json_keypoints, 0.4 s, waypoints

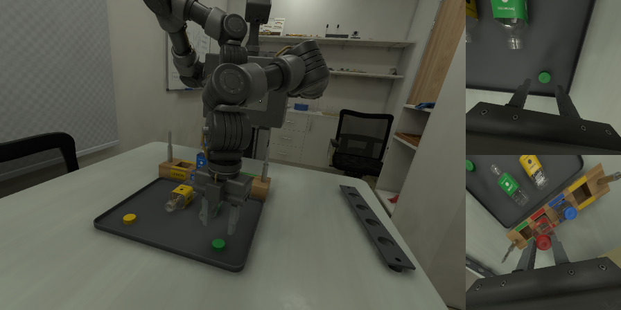R 365 21 219, 0 0 -100, -39 -92 0, 30. L 658 112 69, 0 -1 -100, 10 99 -1, 50. Base. Camera 1042 237 370, -91 -25 -33, -30 95 9
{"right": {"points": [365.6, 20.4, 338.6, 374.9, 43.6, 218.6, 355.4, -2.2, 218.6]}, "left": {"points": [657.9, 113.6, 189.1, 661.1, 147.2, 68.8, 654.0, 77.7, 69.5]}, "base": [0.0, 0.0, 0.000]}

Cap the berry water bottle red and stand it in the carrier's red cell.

{"right": {"points": [364.9, 23.2, 334.5, 368.8, 31.8, 214.4, 360.6, 13.1, 214.5]}, "left": {"points": [657.9, 112.9, 183.7, 661.2, 146.9, 63.5, 654.1, 77.4, 64.0]}, "base": [-0.1, 0.0, 0.000]}
